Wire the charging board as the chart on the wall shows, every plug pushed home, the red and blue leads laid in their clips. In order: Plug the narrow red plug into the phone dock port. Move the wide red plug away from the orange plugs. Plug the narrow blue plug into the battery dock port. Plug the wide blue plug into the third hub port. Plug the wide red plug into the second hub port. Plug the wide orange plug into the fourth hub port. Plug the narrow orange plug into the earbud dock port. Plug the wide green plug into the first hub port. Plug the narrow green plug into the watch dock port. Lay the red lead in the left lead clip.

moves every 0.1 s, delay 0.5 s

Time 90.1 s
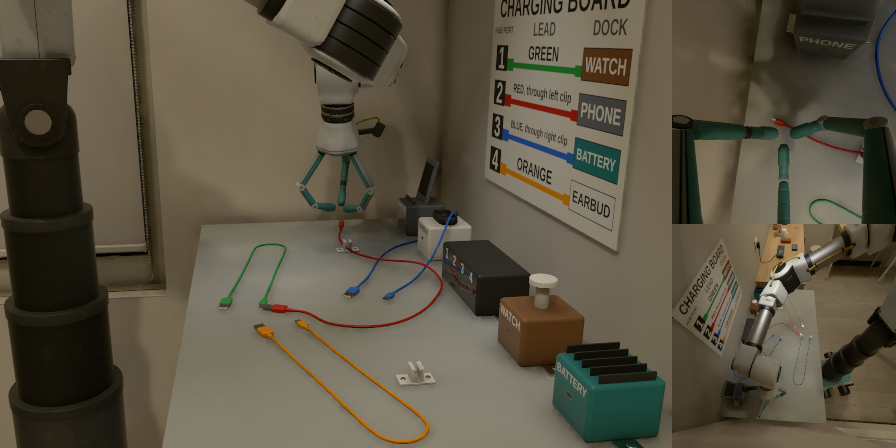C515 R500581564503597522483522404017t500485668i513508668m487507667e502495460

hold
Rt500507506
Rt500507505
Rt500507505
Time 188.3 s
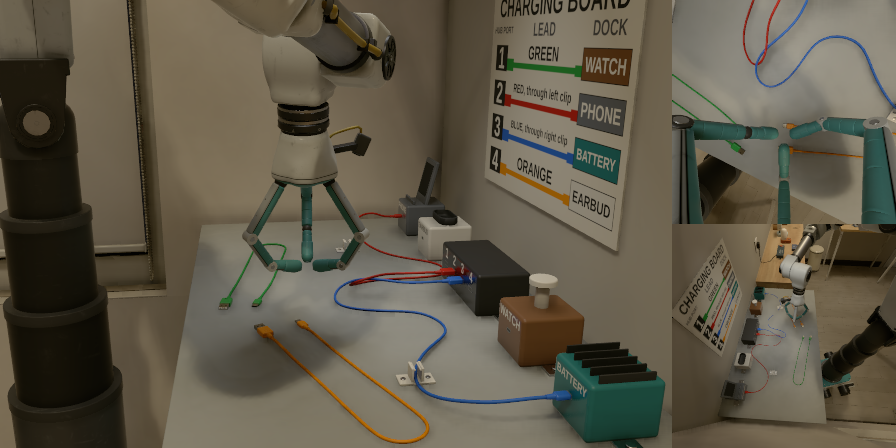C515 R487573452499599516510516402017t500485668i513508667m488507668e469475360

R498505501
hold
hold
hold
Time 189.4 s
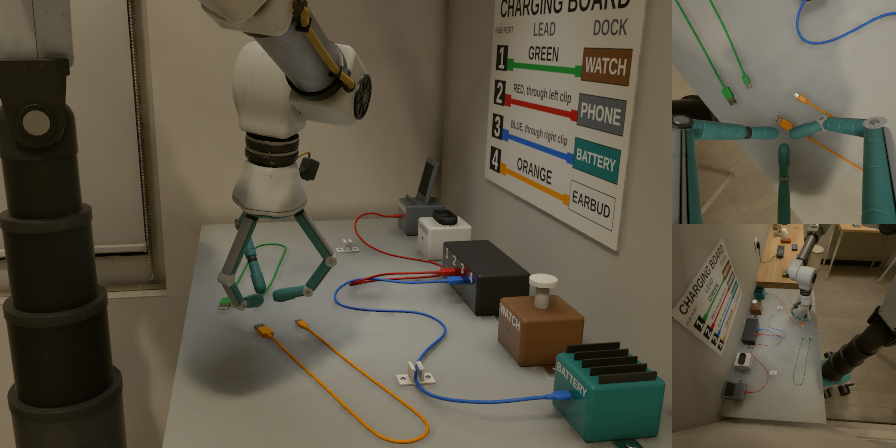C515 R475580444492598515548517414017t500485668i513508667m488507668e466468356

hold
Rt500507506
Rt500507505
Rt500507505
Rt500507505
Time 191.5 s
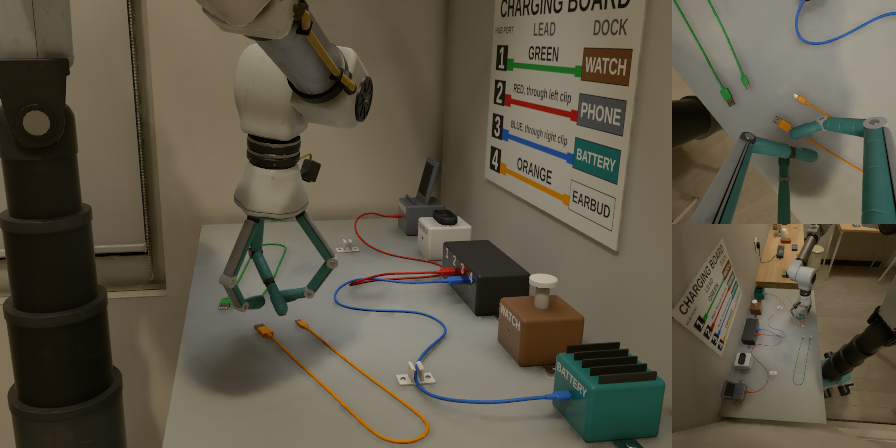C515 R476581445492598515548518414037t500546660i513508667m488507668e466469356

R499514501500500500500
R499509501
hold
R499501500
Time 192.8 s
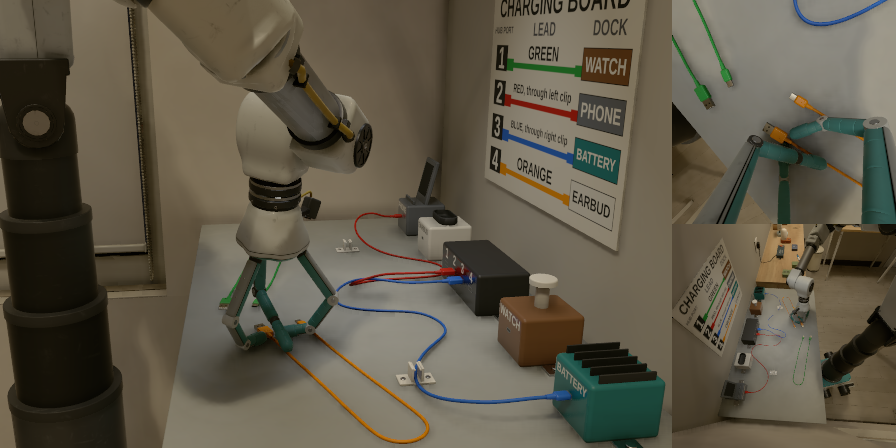C515 R476593444492599515549517414042t500553654i513508667m488507667e465477358

Ri484498491m516498489
Rm514500492
hold
hold
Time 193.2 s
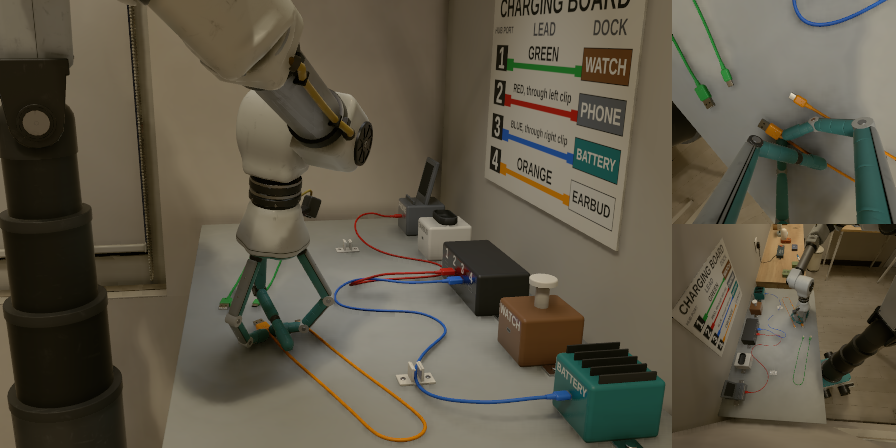C515 R476592444492599515549517414031t500553654i507499668m494499671e465476358

R499493501m514500493
R499486501
R502474502500504500500
R505467504500510500500
R513469508500521500500
R518476510500530500500
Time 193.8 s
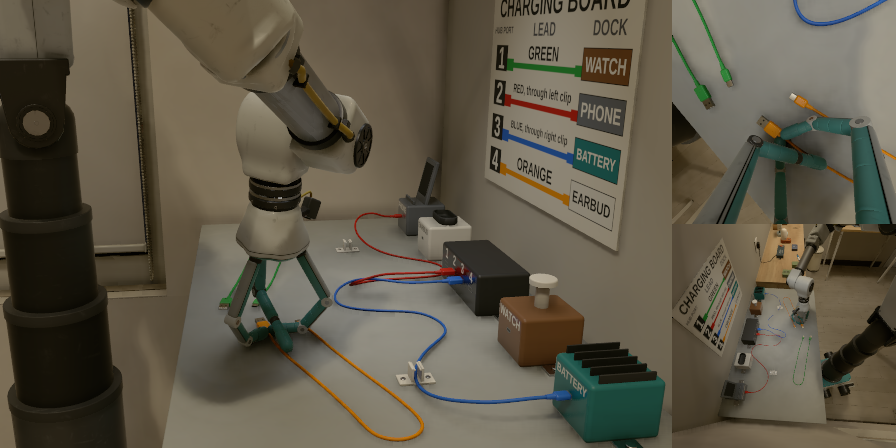C515 R476593444492599515549517414031t500553654i506498668m495497668e465477358

R523485513500536500500
R524490513500537500500
R525493513499538500500
R524494513499538500500
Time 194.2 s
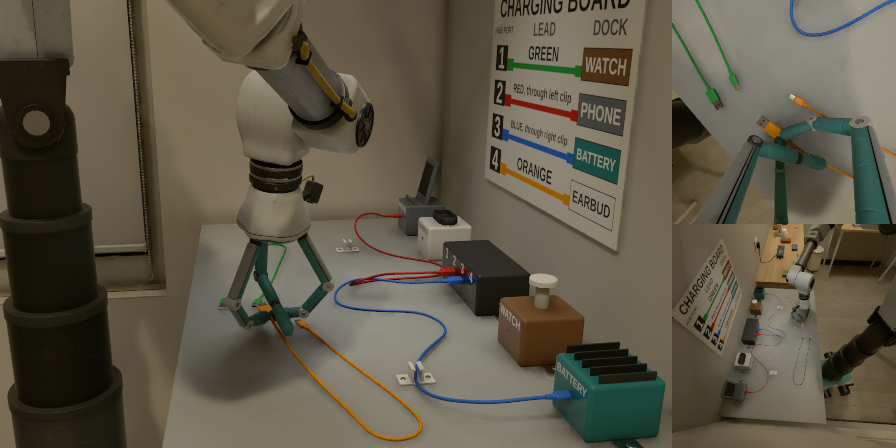C515 R477586444492599515545517412031t500553654i506498668m495497668e466472357

R525495513499538500500
R524497513500538500500
R525498513500538499500
R525499513500538500500
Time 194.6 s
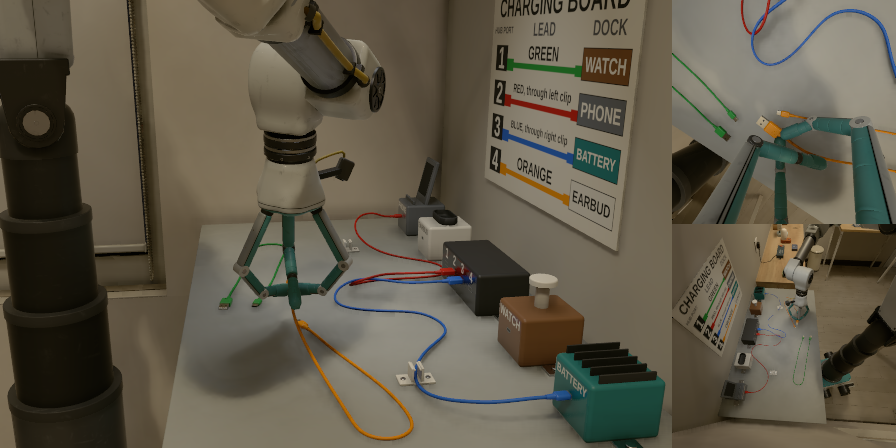C515 R485580448498599517509517402031t500553654i506498668m495497668e467472357

R525500513499538500500
R525502513499539500500
R526503513499539500500
R527504513500538500500
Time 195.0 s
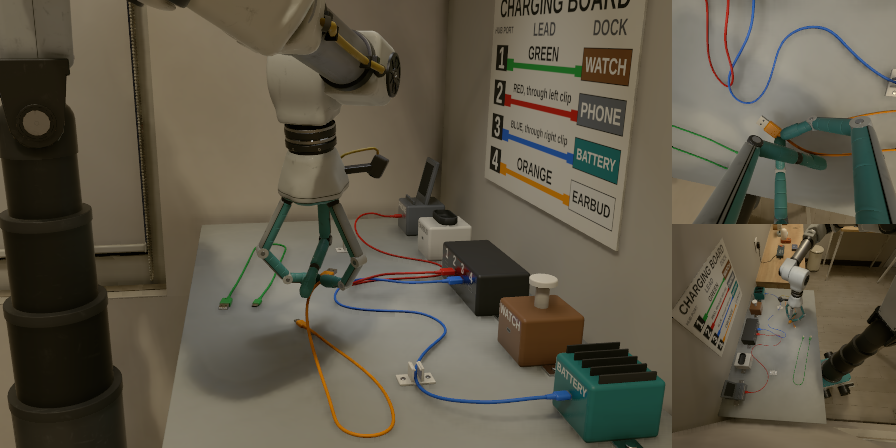C515 R494578452505599515466516407031t500553654i506498668m495497668e468478360

R533507513500534500500
R538511512500529500500
R539515510499519499500
R537515507
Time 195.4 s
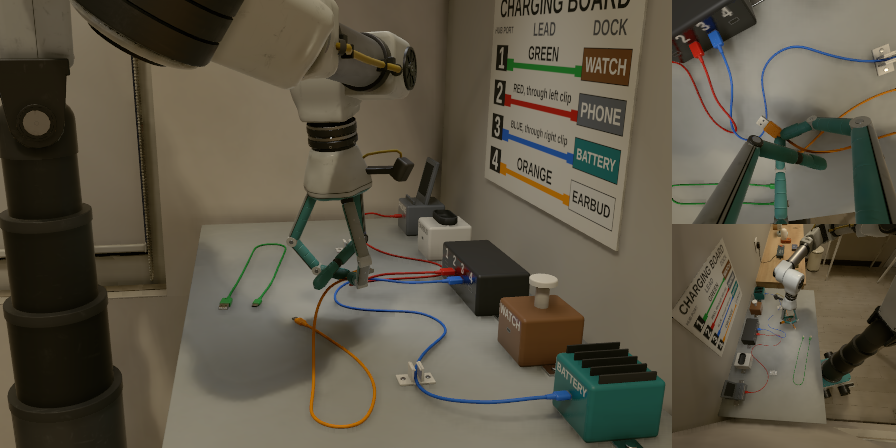C515 R503579456511599511428515432031t500553654i506498668m495497668e470488366

R531511505500503499500
R526506504
R518502503
R511499503
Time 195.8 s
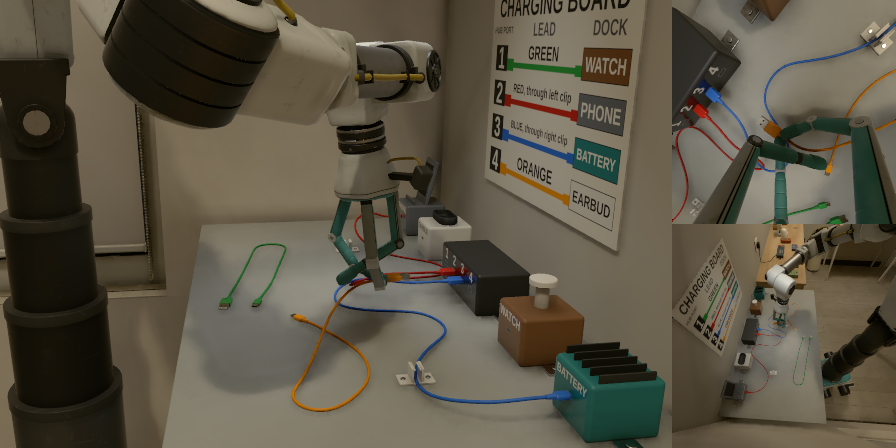C515 R514581460514599506407515467031t500553654i506498668m495497668e472499374

hold
R501498501
hold
hold
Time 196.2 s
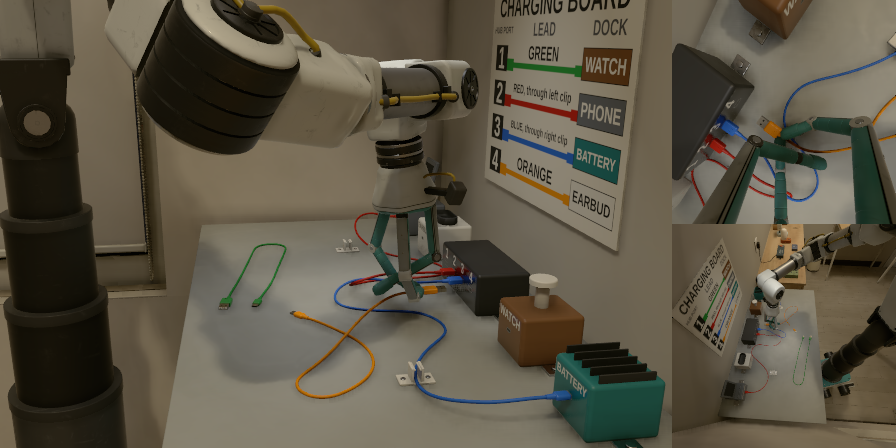C515 R526586462514599504404515475031t500553654i506498668m495497668e475503381

hold
hold
hold
hold
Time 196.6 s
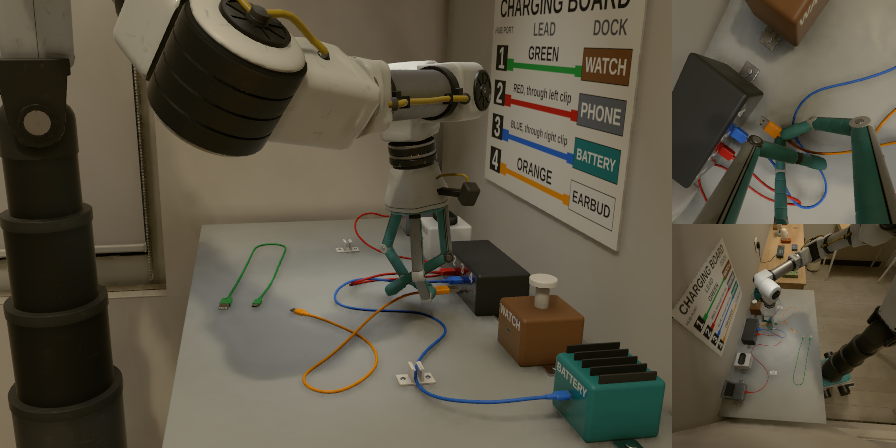C515 R530586463514599504404515475031t500553654i506498668m495497668e476504382

hold
hold
hold
hold
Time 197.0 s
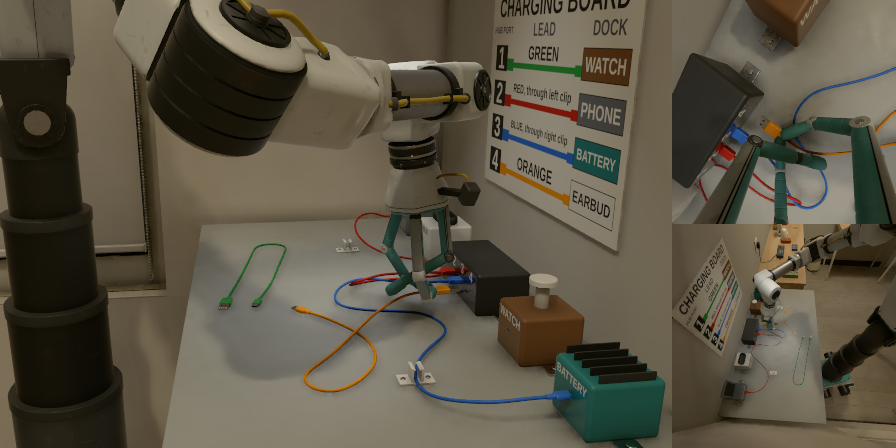C515 R530586463515599504404515475031t500553654i506498668m495497668e476504382

hold
hold
hold
hold
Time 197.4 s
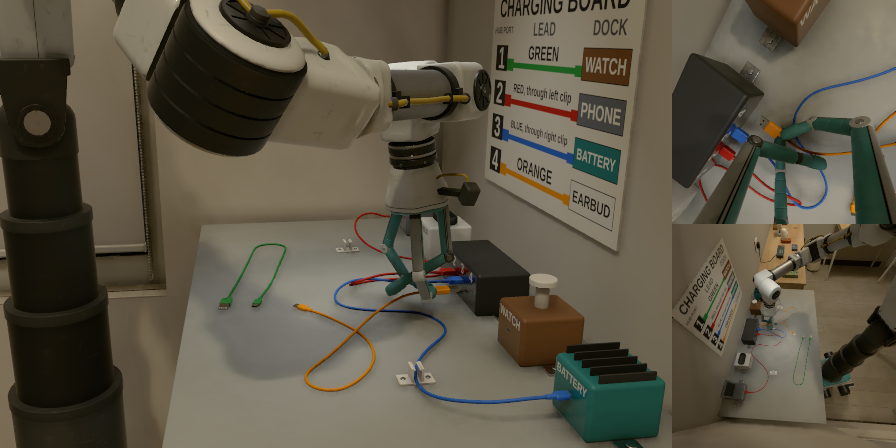C515 R530586463515599504404515475031t500553654i506498668m495497668e476504382

hold
R501499501500500501500
R503499501499500502500
R506498502499499504500
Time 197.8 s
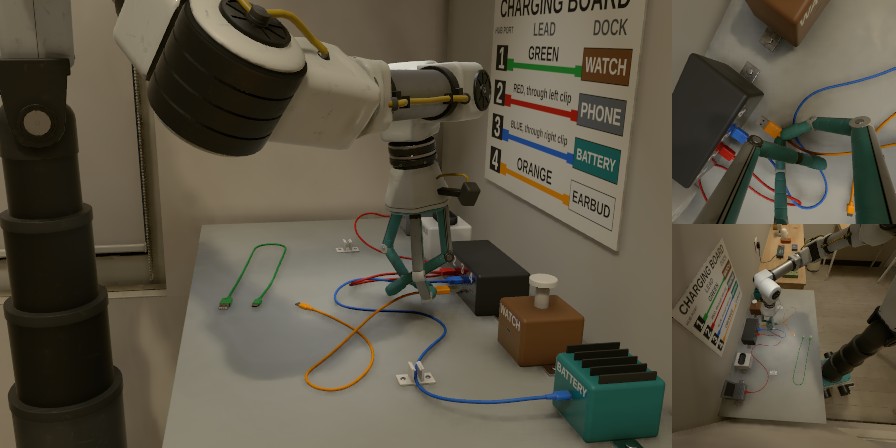C515 R530586463515599504404515475031t500553654i506498668m495497668e476504382

R507498503
R506498503
R504499502500500501500
R502499501
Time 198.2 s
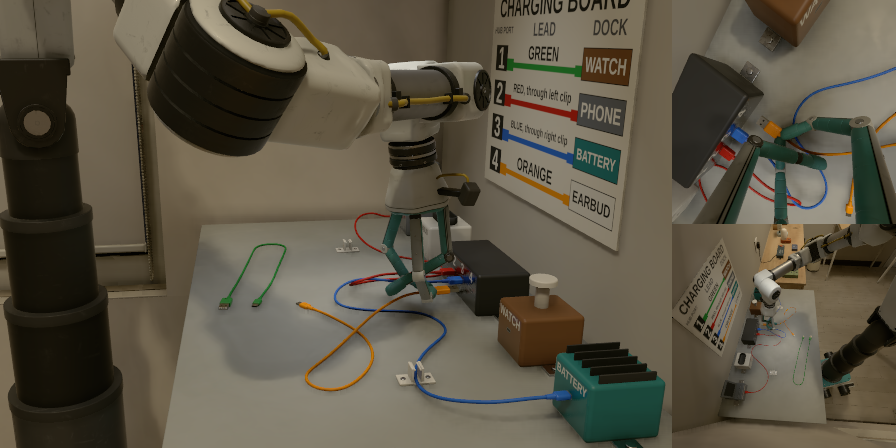C515 R530586463514599504404515475031t500553654i506498668m495497668e476504382

hold
hold
hold
hold
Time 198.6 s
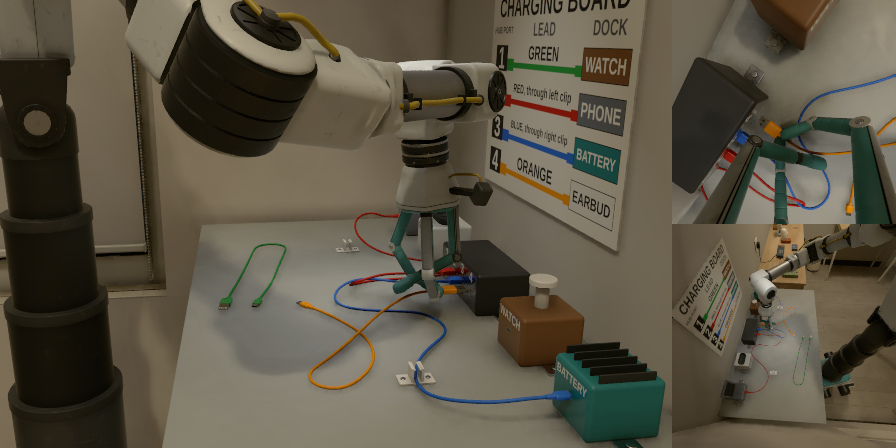C515 R532586463511599504404511474031t500553654i506498668m495497668e478504385

R500499500
R501499501
R503499501
R504498502
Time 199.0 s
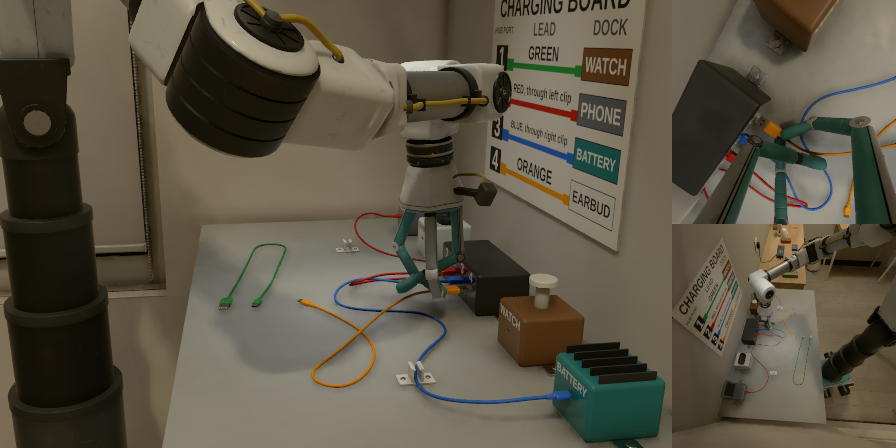C515 R533586463510599504404511474031t500553654i506498668m495497668e478505386

R505498501
hold
hold
R501498501
hold
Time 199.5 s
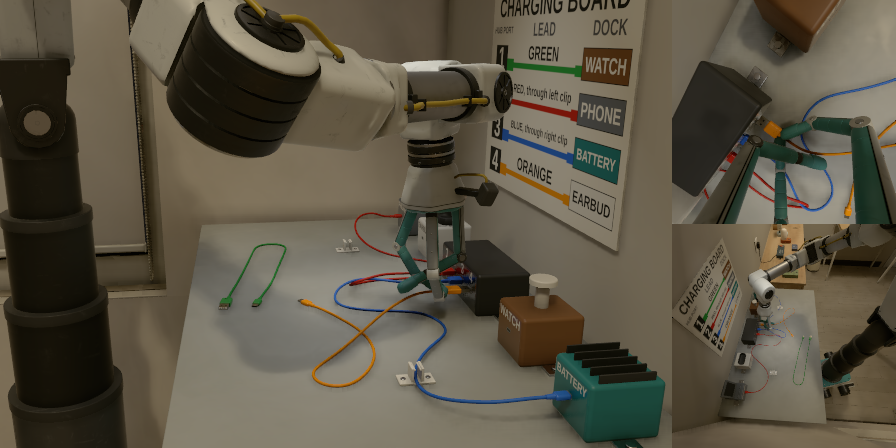C515 R533586463510599504404511474031t500553654i506498668m495497668e478505386

hold
R504498501i491498495m509499496
R508497502
R512497502
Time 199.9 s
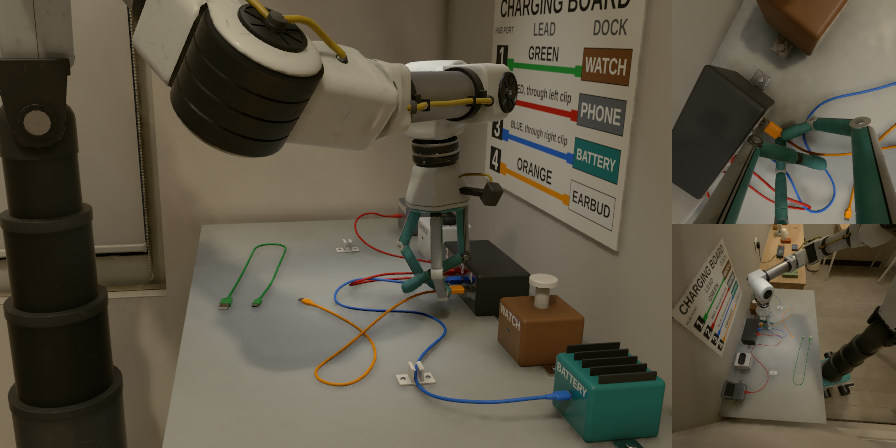C515 R535586463510599503404511474031t500553654i506499668m495498668e479505387

R514496503
R514496503m509496495
R514496503i495496497m505496497
R513496502
R508497501
R502498500
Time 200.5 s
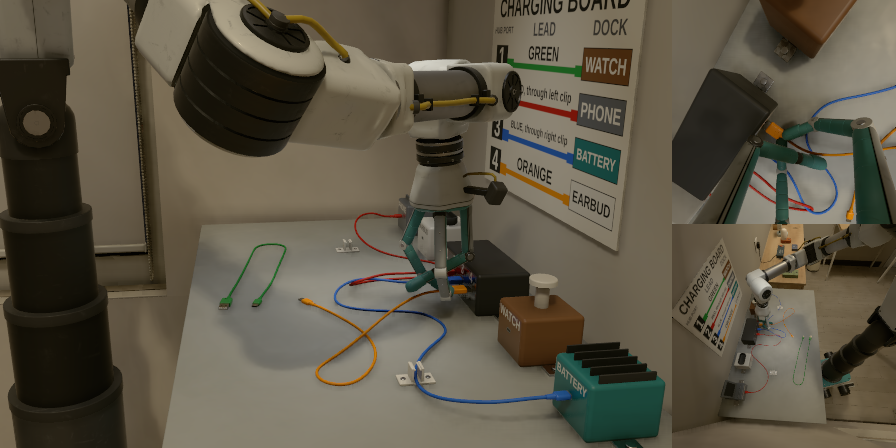C515 R536586464510599503404510474031t500553654i506501669m494500669e480505388

R497499500
R496499500
hold
Ri494497497m506497497
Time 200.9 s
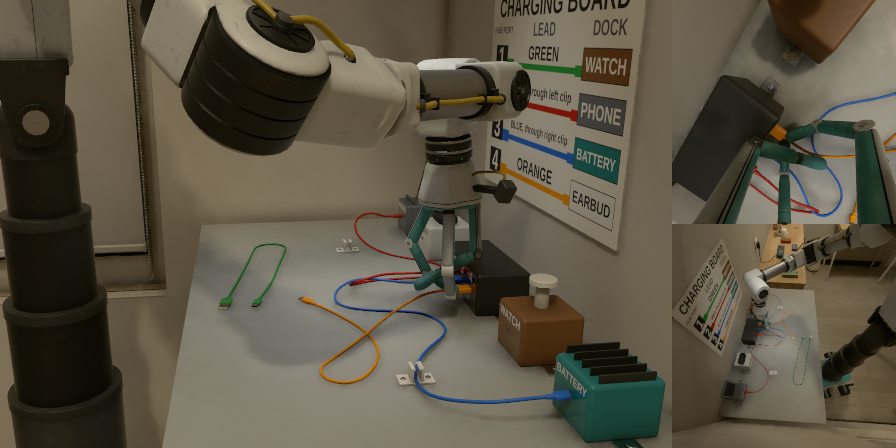C515 R539586464510599503404510474034t500553654i506506670m494505670e481505389

hold
hold
Ri503502502m497502502
hold
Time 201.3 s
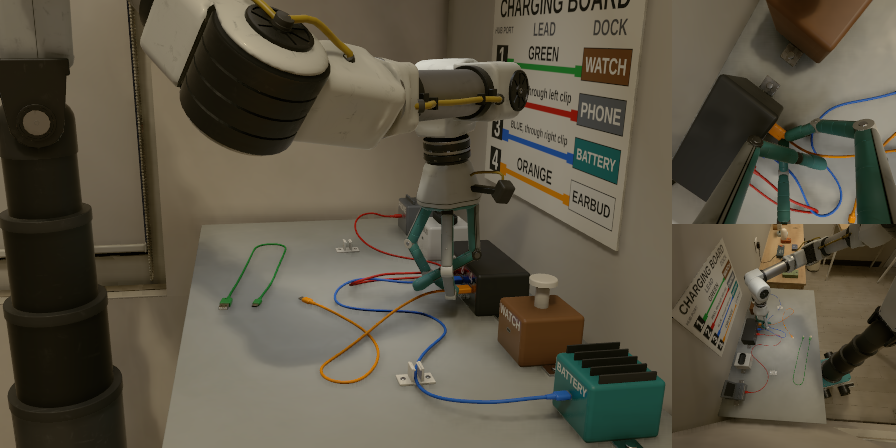C515 R538586464510599504404511474032t500553654i506503669m494502669e480505388

Ri504502502m497502502
Ri504501502m496502502
R499499500i504501502m496502502
Ri504502502m496502502
Ri503503502m497503502
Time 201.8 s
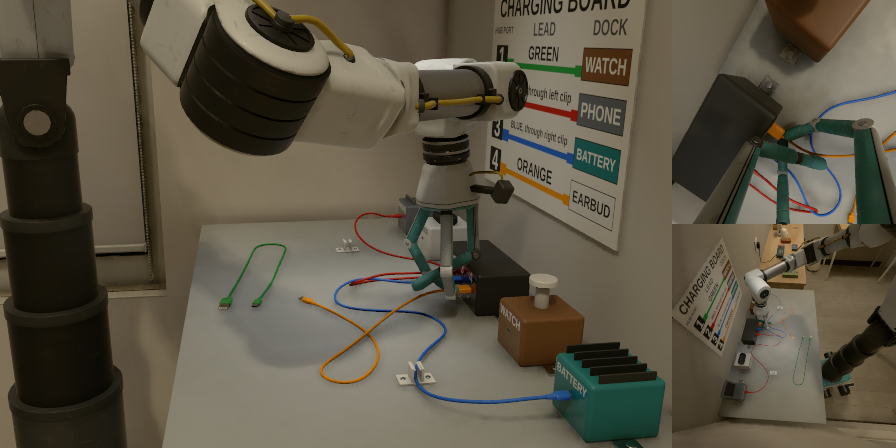C515 R538585464510599504404511474033t500553654i507504670m493502670e480505388

Ri503503502m497503502
Ri503503502m497503502
Ri504502502m497503502
Ri504502502m497503502
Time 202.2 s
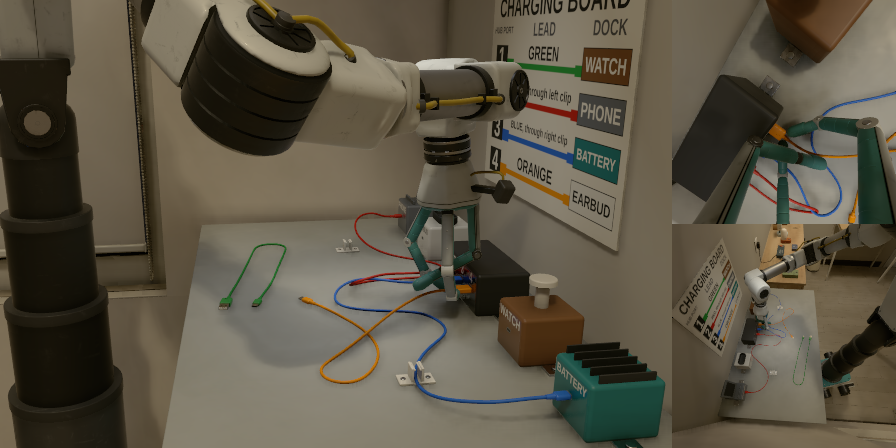C515 R538586464510599504404511474040t500553654i512505672m488505673e481505388

Ri504502502m497503502
Ri504502501m496503501
R498498501t500484507i509505494m489506495
R494492500t500450514i503502491m495503491
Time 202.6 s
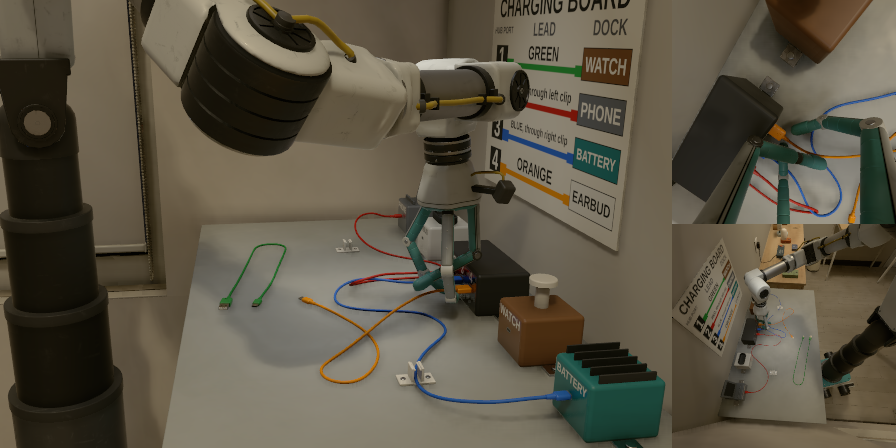C515 R539586464510599504404511474046t500553654i516509675m485508675e480505388

R488485499t500435512i497499492m501499492
R476472498500496499500i493496496m506496496
R465464498500490499500i492495499m509495499
R459468501500476499500i495497500m505498500
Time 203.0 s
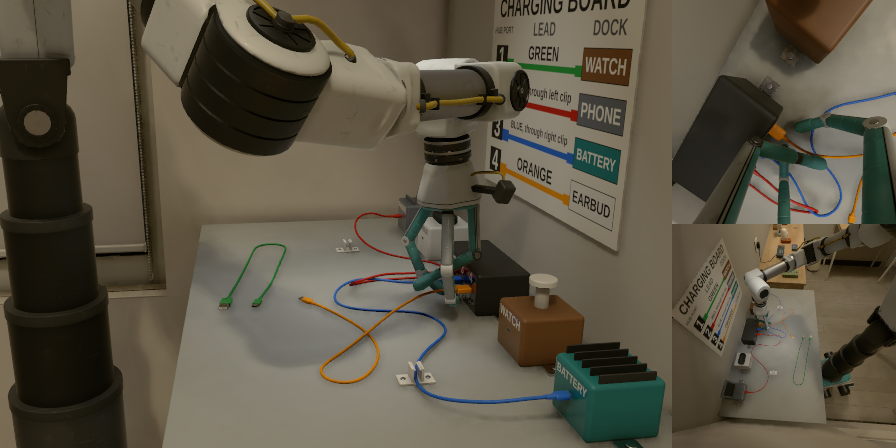C515 R538586464510599504404511474052t500553654i521511677m482511676e480505388

R459480504500464500500i496498500m504498500
R462491506500455500500t500502499i498499499m501499499
R465496507501451499500t500506497i495497497m505497497
R465498508501451499500t500499500i498499500m501499500
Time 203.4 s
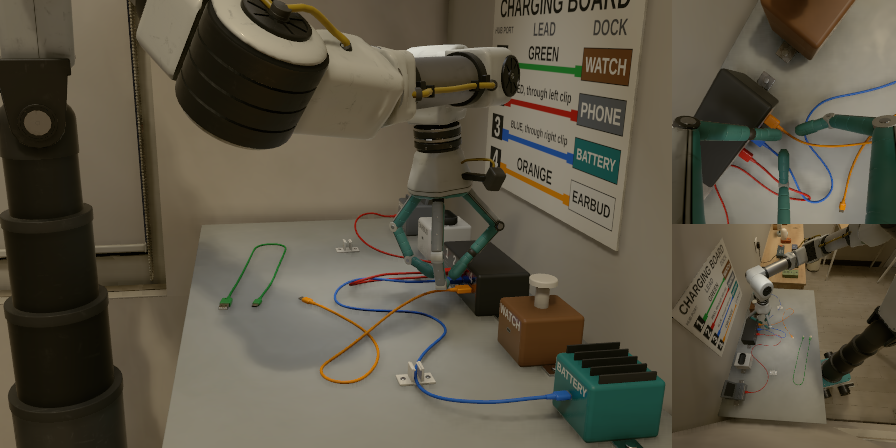C515 R534580463511599504405511472025t500487668i519511668m481511668e480503386

R465498508501451499500t500498501
R465498508501451500500i501501502m499501502
R467498507501451500500
R466498507502450500500
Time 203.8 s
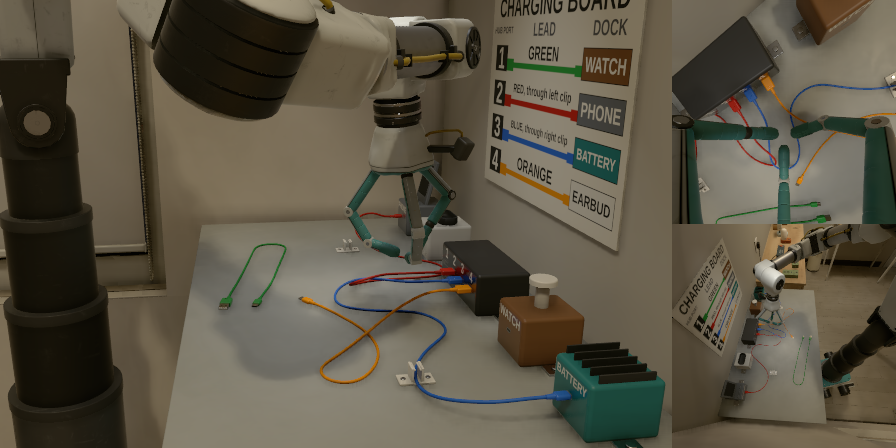C515 R521573465509599508424512436018t500486667i514508667m486508667e478497378

R466498507502451500500
R466498508502451500500
R466500508501452500500
R468508507501455500500
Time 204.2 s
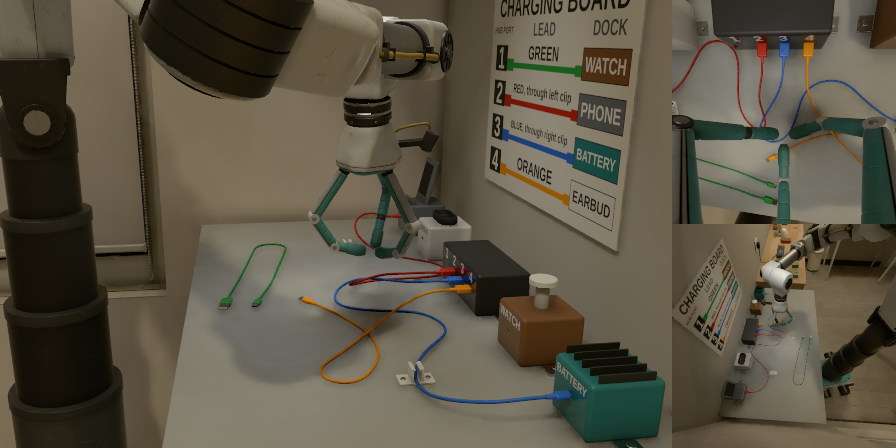C515 R509573468504599513473514405016t500486667i512507667m487507667e477493375

R473515506501461501500
R482519504501474501500
R491518502
R496512501
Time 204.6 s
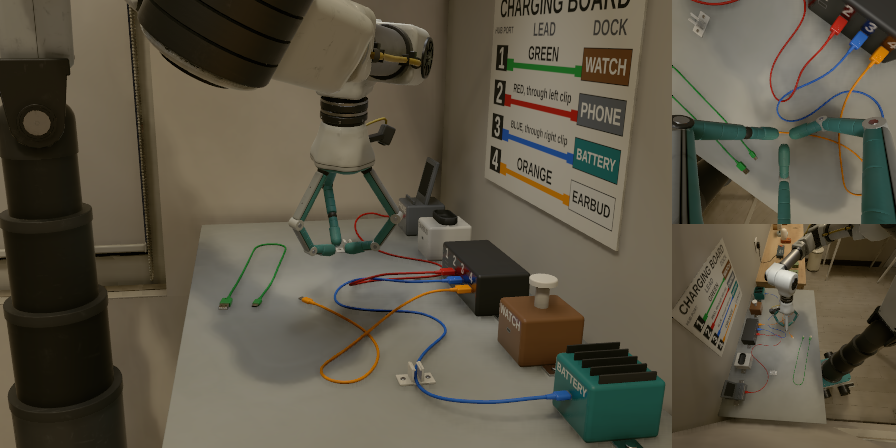C515 R497573470496599515529516406016t500486667i512507668m487508668e478491374

hold
hold
hold
Rt500507506
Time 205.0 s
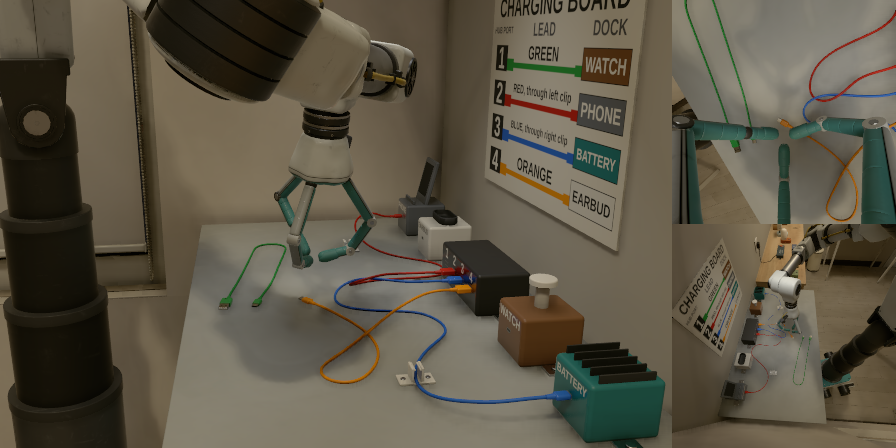C515 R488578472489599513565517426016t500486667i512507668m487508668e479493376

hold
Rt500507506
Rt500507505
Rt500507505
Rt500508505
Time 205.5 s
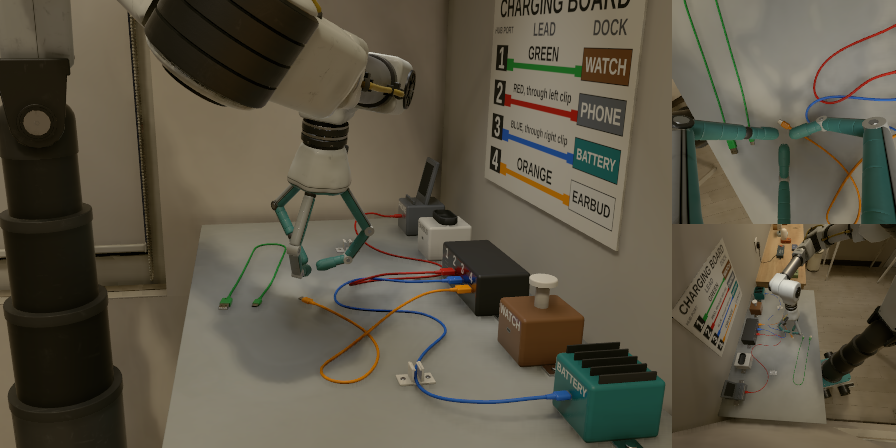C515 R488580472489598513566518427016t500486667i512507668m487508668e478494376

Rt500510502
Rt500512499
Rt500514496
Rt500515495
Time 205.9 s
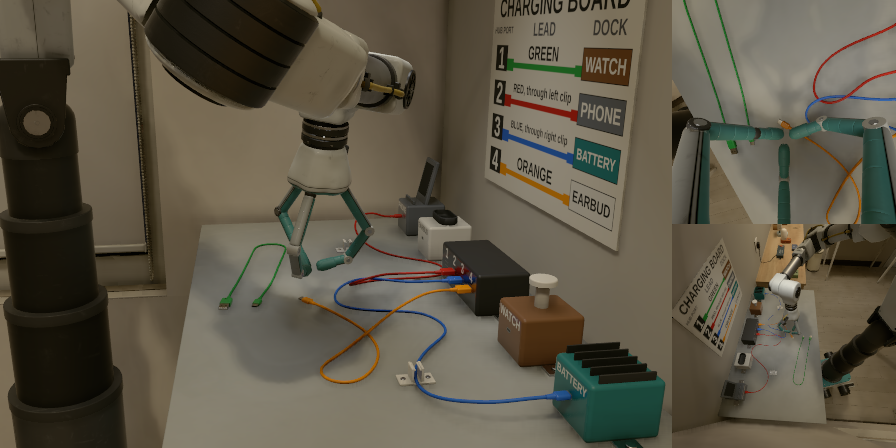C515 R488580472489598513566518427010t500494675i512507668m487508668e478494376

Rt500514494
Rt500514493
Rt500514492
Rt500514493
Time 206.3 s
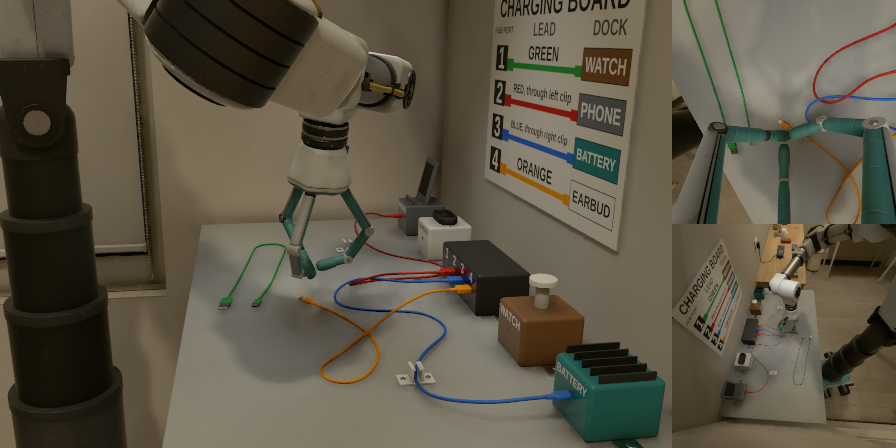C515 R488580472489598513566518427011t500507679i512507668m487508668e478494376

R499501501t500513492
R499503501t500513492
R499507500t500513491
R499511500499500500500t500510493
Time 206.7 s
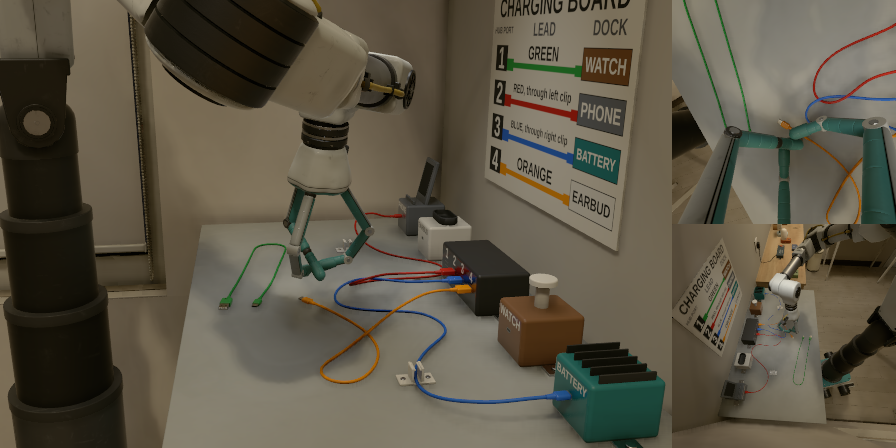C515 R488580472489598513566518427024t500526672i512507668m487508668e478494376

R499514500
R498515500
R499515500
R498515500
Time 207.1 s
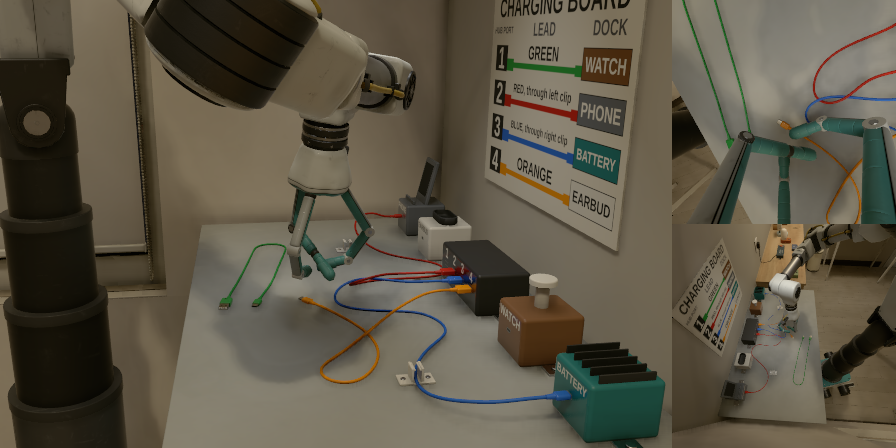C515 R488581472489598513566518427036t500544662i512507668m487508668e478495376

R499515500
R499514500
R499510501
R499506501
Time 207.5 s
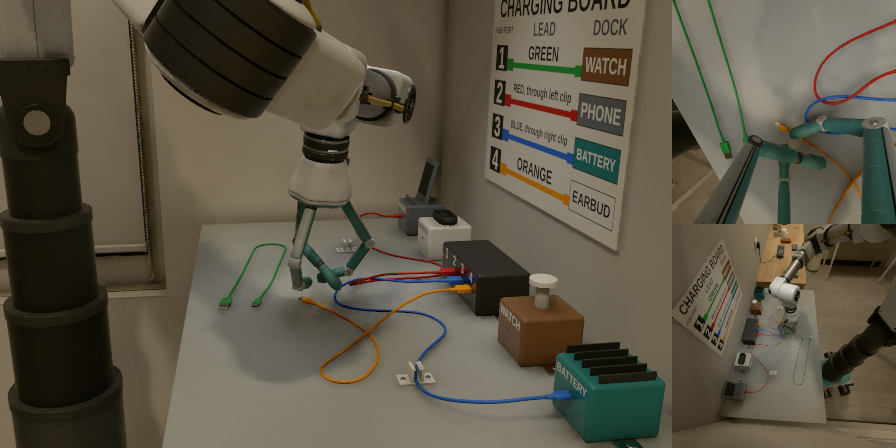C515 R488585471488599512566517427042t500553655i512507668m487508668e478496377

R499503501
hold
hold
hold
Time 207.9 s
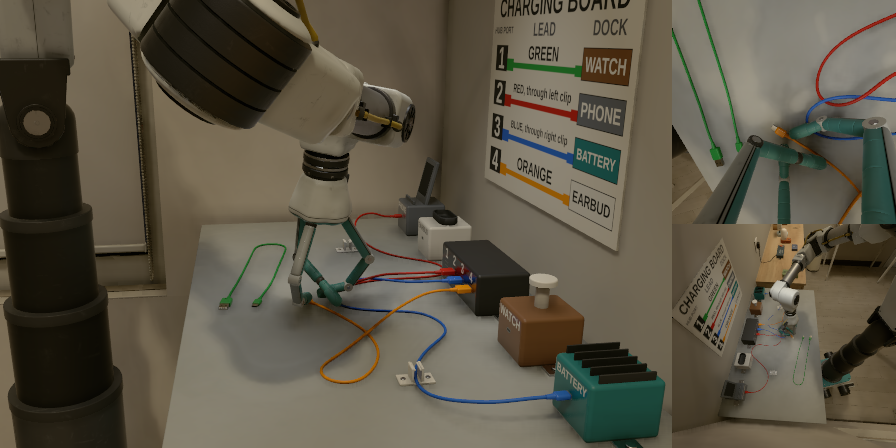C515 R488591471488599512566517427042t500553655i512507668m487508668e477498378

Ri491495505m509495505
hold
Ri484491488m509495504
Ri487493486m514492494
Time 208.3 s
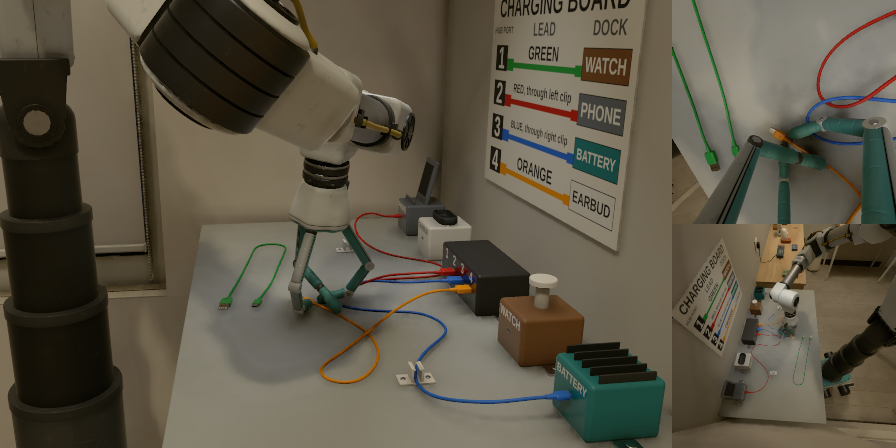C515 R488593471488599512566517427042t500553655i512507668m487508667e476499379

Rm516491488
Ri488497490m516495490
Ri486500492m514499493
Ri486501493m513500495
hold
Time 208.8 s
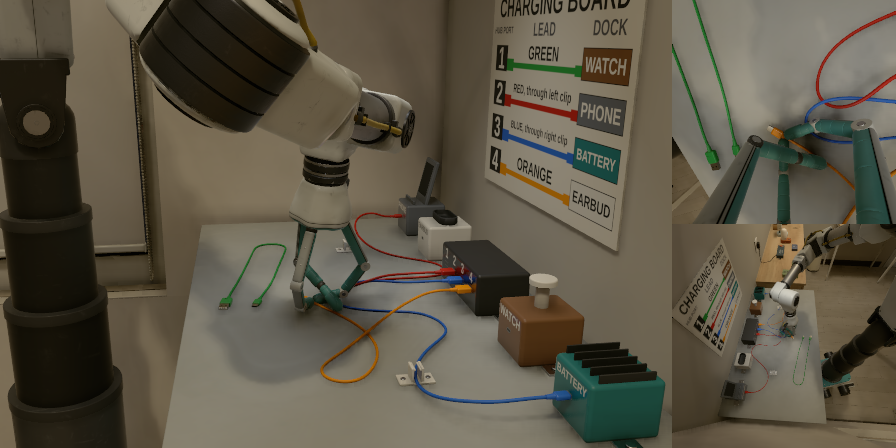C515 R488592471489599512566517427032t500553655i506502671m493503672e477499378

Ri486500492
Ri486499492
hold
hold
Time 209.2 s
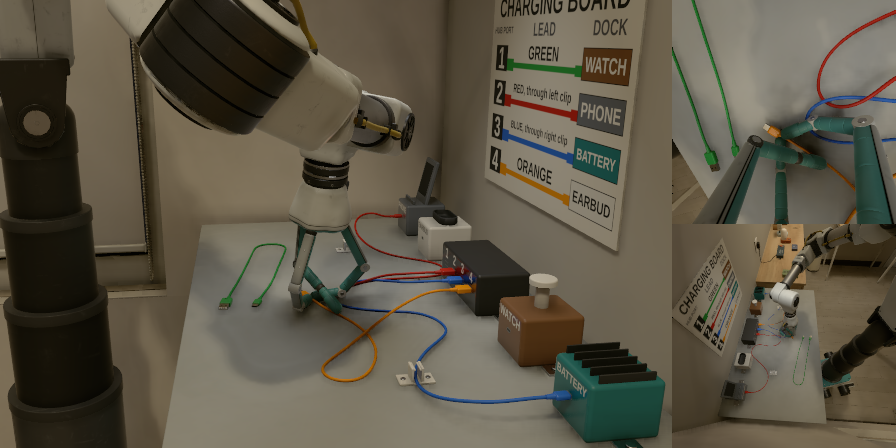C515 R488593471488599512566517427031t500553655i508498666m496497667e476499379

R499493500
R499486501500501500500
R500473505500505500500e501495496
R500465510499512500500
R502466520498523499500
R503474529498534499500
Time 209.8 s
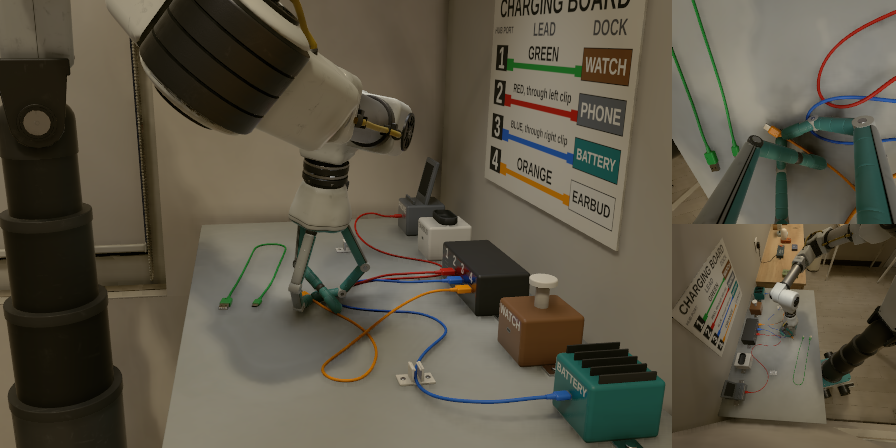C515 R488593471488599513566517427031t500553655i508499666m496498668e476499379

R505482535497541499500
R505487537497543499500
R505489537497543499500
R505491537497544500500
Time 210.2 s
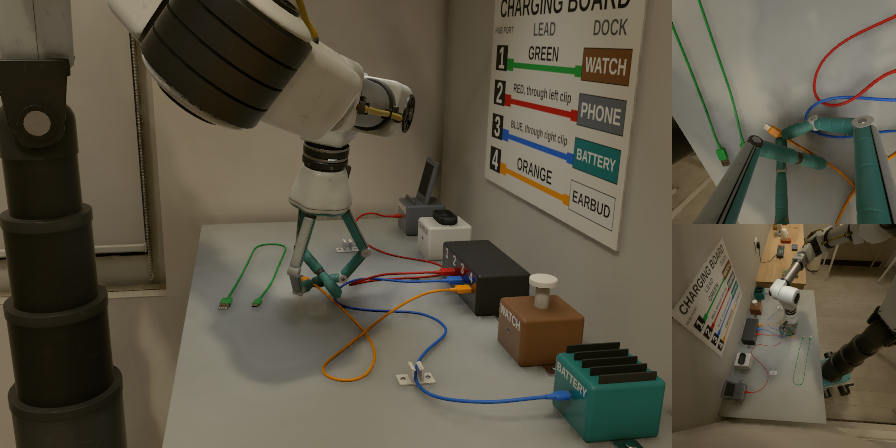C515 R488586472489599513562517424031t500553655i508499666m496498668e477498378

R507492537497544500500
R510494537497544500500
R512498537497544500500
R513501536498544501500
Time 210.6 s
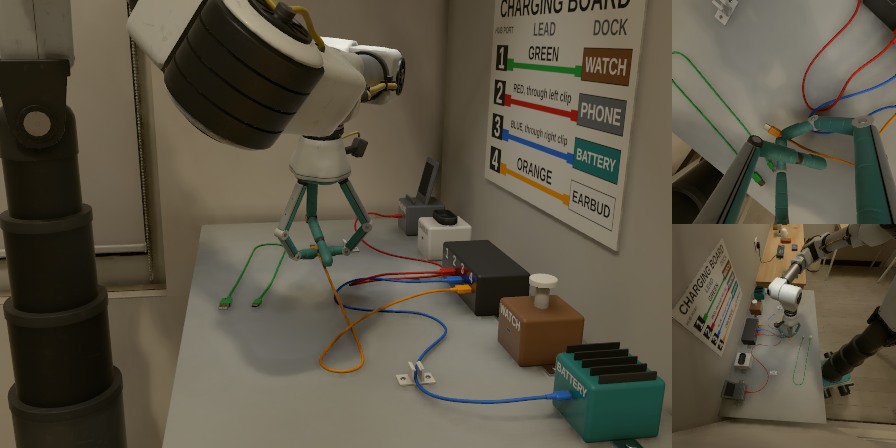C515 R491578483496599513525514404031t500553655i508499666m496498668e479504386

R515503537499544501500e505513542
R517505537499544501500e513502539
R519506537499544500500e518495539
R521507537499543500500e517494539
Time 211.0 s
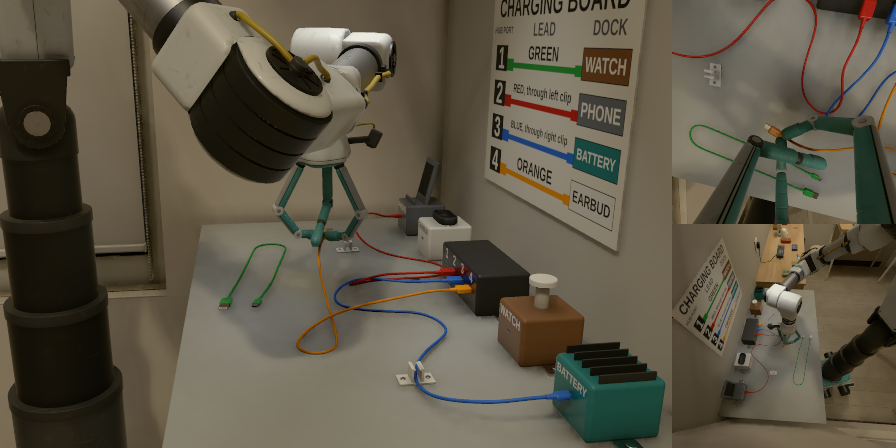C515 R494576495502599510474510404031t500553655i508499666m496498668e481514400

R526511535500541501500e516492537
R532514532500536501500e513493535
R537517523500524500500
R537516515500512500500
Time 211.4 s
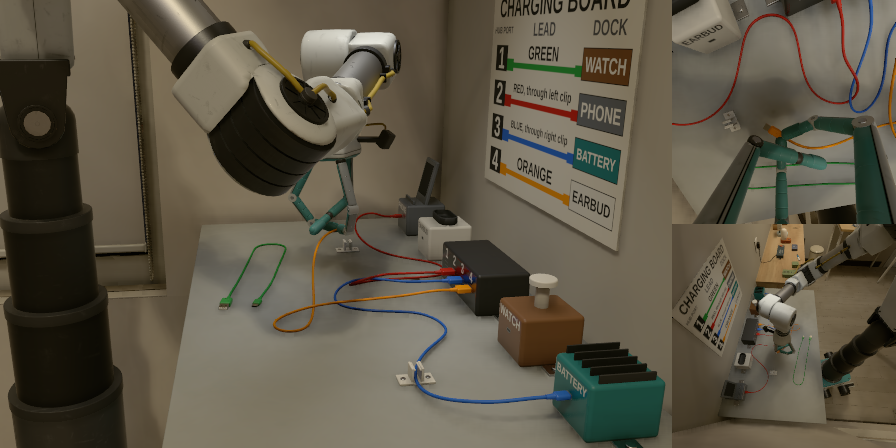C515 R499577507504600506429507430031t500553655i508499667m496498668e482519416

R533512507
R528507504501501499500
R520503502
R512500502
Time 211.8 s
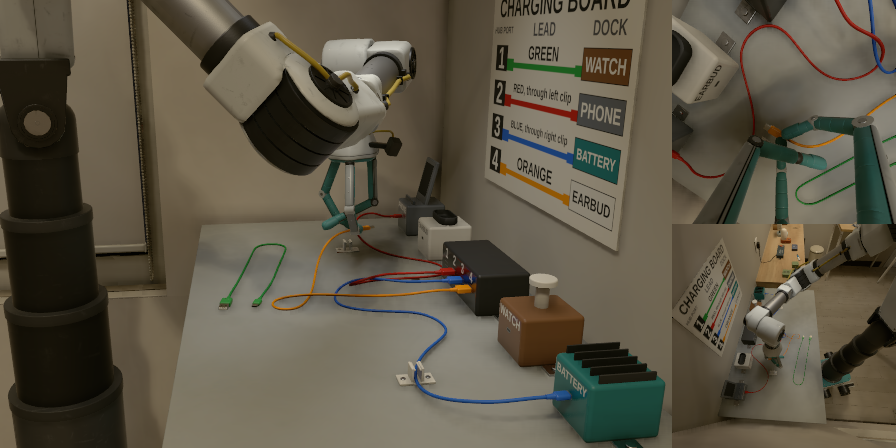C515 R508581519505600502404506471031t500553655i508499667m496498668e488517430

R505499501
hold
hold
hold
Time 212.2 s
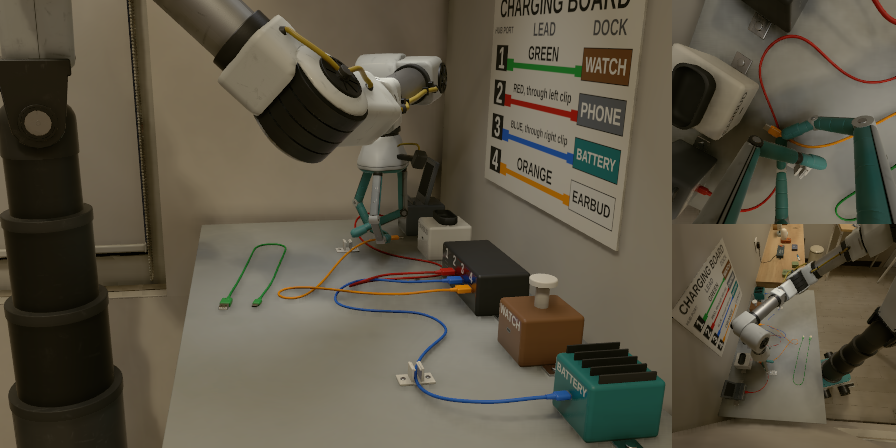C515 R520586523505600501402505482031t500553655i508499667m496498668e490515436

hold
hold
hold
hold
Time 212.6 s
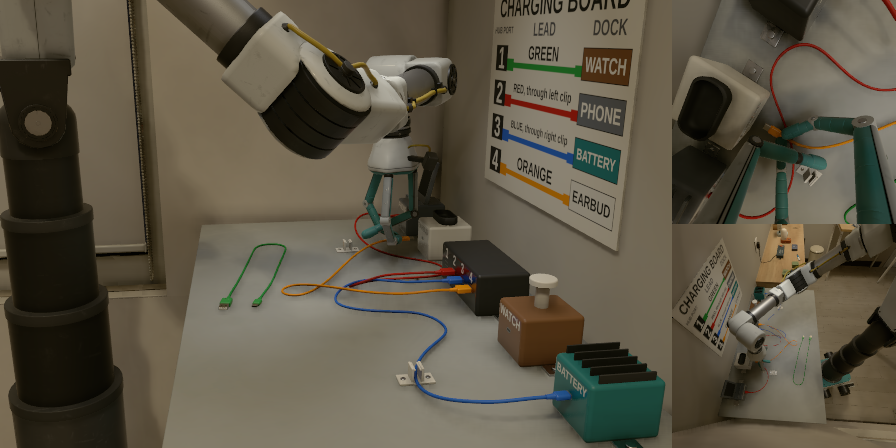C515 R524586524506600502402506482031t500553655i508499667m496498668e491514437

hold
R501498501496500502500
R504498502493501503500
R507498504493501503500
R507499503
R505499501498500500500
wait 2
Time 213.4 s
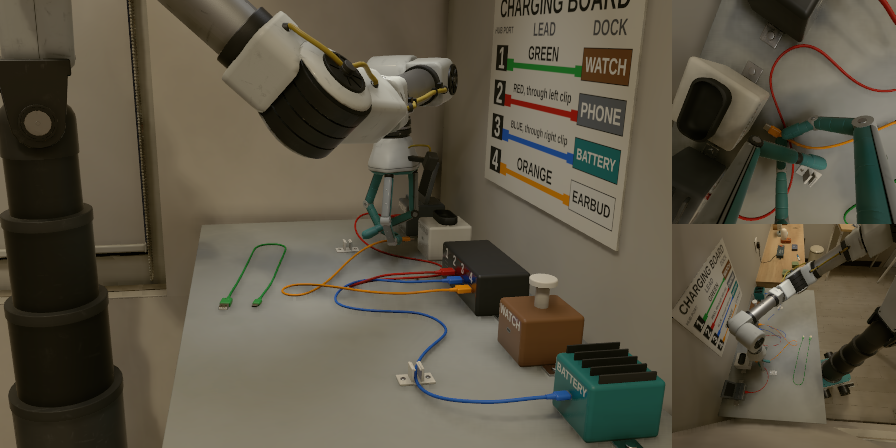C515 R524586523505600500402505482031t500553655i508499667m496498668e491514438

hold
hold
hold
R500499501501500501500
